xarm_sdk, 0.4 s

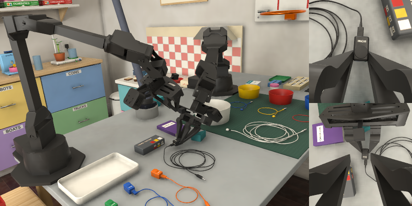R 304 -160 150, -6 48 -87, 98 -14 -15, 26. L 302 -122 26, -13 -54 -83, -97 24 -1, 17. Camera 841 -723 436, -70 64 -33, 69 72 -8
right.set_servo_cartesian([303.5, -160.3, 149.6, -170.4, -27.5, 77.5])
right.set_gripper_position(332)
left.set_servo_cartesian([302.3, -122.3, 25.7, -179.5, -33.6, -104.3])
left.set_gripper_position(217)

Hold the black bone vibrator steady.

right.set_servo_cartesian([303.5, -160.3, 149.5, -170.3, -27.5, 77.5])
right.set_gripper_position(326)
left.set_servo_cartesian([302.5, -122.4, 15.8, -179.4, -33.6, -104.4])
left.set_gripper_position(88)
